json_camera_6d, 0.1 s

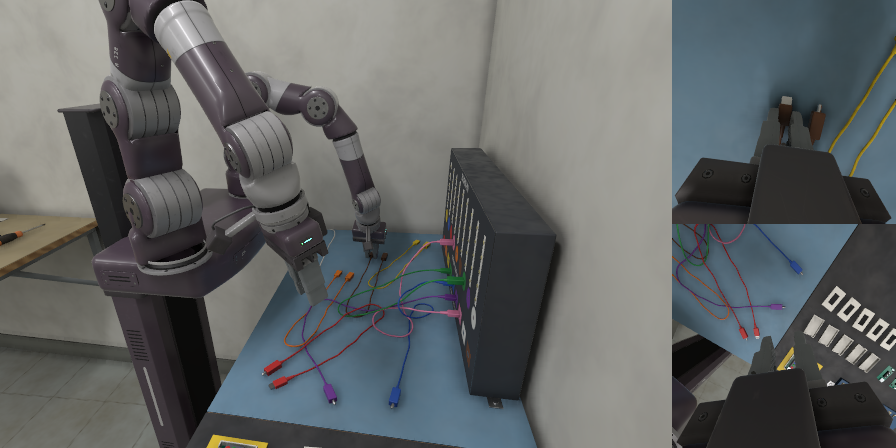R -37 95 540, 24 83 50, 55 31 -78, 26. L 113 91 1159, 14 70 70, 96 9 -28, 15. Base. Camera 562, -3 -92 -40
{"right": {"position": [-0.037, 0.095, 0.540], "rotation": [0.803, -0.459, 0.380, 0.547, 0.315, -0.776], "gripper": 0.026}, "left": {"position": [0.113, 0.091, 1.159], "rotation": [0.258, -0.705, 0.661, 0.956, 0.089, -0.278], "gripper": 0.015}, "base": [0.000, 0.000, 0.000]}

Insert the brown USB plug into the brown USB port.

{"right": {"position": [-0.036, 0.095, 0.540], "rotation": [0.804, -0.458, 0.381, 0.547, 0.315, -0.776], "gripper": 0.026}, "left": {"position": [0.113, 0.096, 1.162], "rotation": [0.257, -0.700, 0.667, 0.956, 0.084, -0.280], "gripper": 0.000}, "base": [0.000, 0.000, 0.000]}
